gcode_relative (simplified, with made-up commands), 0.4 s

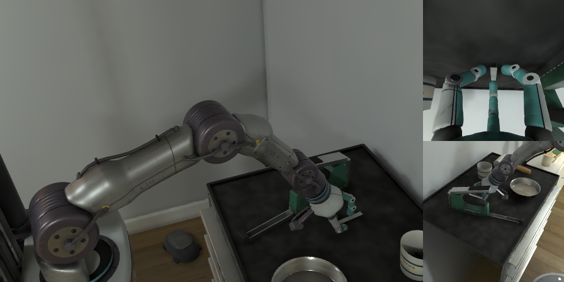R 626 88 18, 51 8 -86, 29 92 25, 29, tips 0 -21 123, 18 11 123, -18 10 123. Camera 214 -641 837, 15 81 -57, 96 -25 -11

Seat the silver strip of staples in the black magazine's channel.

G91 G1 X0.5 Y-0.5 Z-1.8 A0.0 B0.0 C0.0 S20.0
M100 (thumb) 0.0 4.7 -1.6
M100 (index) -4.5 -1.8 -2.1
M100 (middle) 5.5 -3.4 -2.0
